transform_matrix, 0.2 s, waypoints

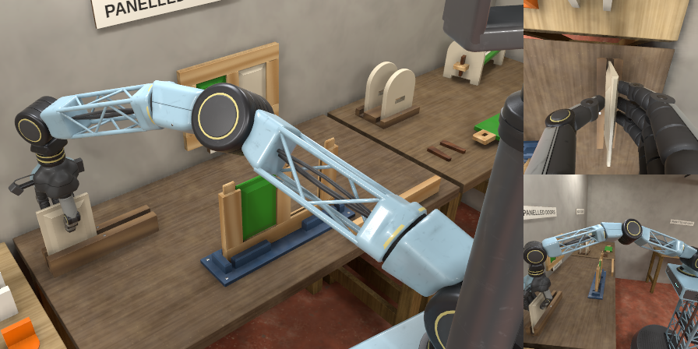R 901 435 984, 8 1 -100, 99 15 8, 13, tips 0 -21 177, 30 15 179, 0 15 179, -30 15 178. Base. Camera -252 526 1814, 73 -40 -56, -49 -87 -1
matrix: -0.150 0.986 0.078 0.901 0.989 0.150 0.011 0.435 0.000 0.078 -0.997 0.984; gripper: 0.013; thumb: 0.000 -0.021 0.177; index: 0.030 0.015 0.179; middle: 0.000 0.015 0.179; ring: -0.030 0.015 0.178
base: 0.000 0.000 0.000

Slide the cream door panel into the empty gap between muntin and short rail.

matrix: -0.151 0.986 0.078 0.901 0.989 0.150 0.011 0.435 0.000 0.078 -0.997 0.992; gripper: 0.000; thumb: 0.000 0.004 0.165; index: 0.030 0.002 0.174; middle: 0.000 0.003 0.173; ring: -0.030 0.004 0.174
